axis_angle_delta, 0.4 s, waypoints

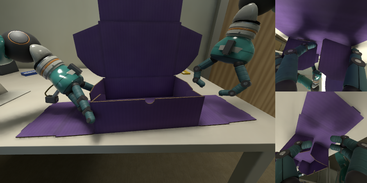R 505 -215 58, -6 26 -96, -77 -62 -12, 43, tips 0 -30 129, 12 29 130, -12 29 130. L 483 98 22, 0 -73 -68, 99 10 -11, 126, tips 0 88 139, 12 -22 145, -12 -108 124. Base. Head 0 24. Camera 191 0 197, 91 0 -41, 0 -100 0

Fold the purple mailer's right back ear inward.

right position: -0.1 4.3 -1.4; rotation: 0.06 0.37 -0.93 22.4; gripper: 4.3; thumb: 0.0 -0.1 0.0; index: 0.0 0.1 0.1; middle: 0.0 0.0 0.0
left position: -0.4 0.3 -1.3; rotation: 0.89 0.33 -0.32 1.7; gripper: 12.1; thumb: 0.0 -0.5 0.3; index: 0.0 -0.2 0.1; middle: 0.0 0.1 0.0
base: 0.0 0.0 0.0
